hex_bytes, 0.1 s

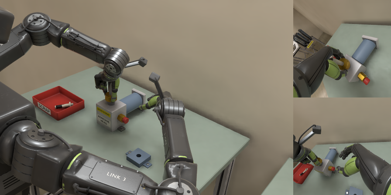R 28 578 920, -62 57 53, 65 0 76, 32, tips 15 23 124, 23 70 125, 7 70 125, -10 40 66, -21 39 60. L -106 625 1043, -1 100 1, 41 1 -91, 36, tips 14 -21 124, 23 -73 125, 5 -72 125, -9 -40 62, -21 -39 56. Base. Camera 755, 2 51 86, 100 -5 0

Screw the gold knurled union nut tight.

800800800800800800AB68008008008008008008008008008008008008008008008007F8801805805AB2C7180280E80E8008008008008008007FF8017EF7F88007F1800800800
